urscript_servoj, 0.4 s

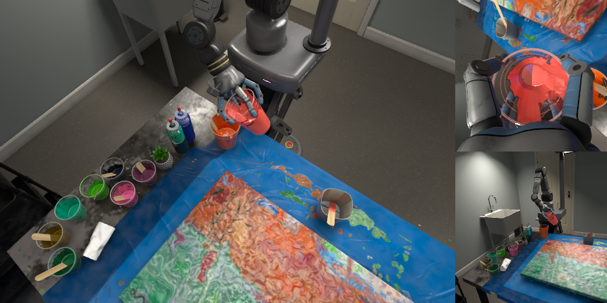R joints 4 15 135 64 49 53, 309 134 1080, 9 67 -74, -30 -69 -66, 87, tips 0 -52 123, 47 0 123, 0 49 123, -48 0 123. Torso joints 341. Camera 673 403 1687, -34 -33 -88, -62 78 -5
servoj([0.0736, 0.2675, 2.3549, 1.1175, 0.8484, 0.9232])
rq_move(79)
set_thumb([0.000, -0.052, 0.123])
set_index([0.047, 0.000, 0.123])
set_middle([0.000, 0.049, 0.123])
set_ring([-0.048, 0.000, 0.123])
set_torso([0.341])

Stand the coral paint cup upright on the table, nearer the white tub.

servoj([-0.1372, 0.2209, 2.3342, 1.0644, 0.6597, 0.8988])
rq_move(109)
set_thumb([0.000, -0.046, 0.123])
set_index([0.037, 0.000, 0.122])
set_middle([0.000, 0.037, 0.122])
set_ring([-0.036, 0.000, 0.122])
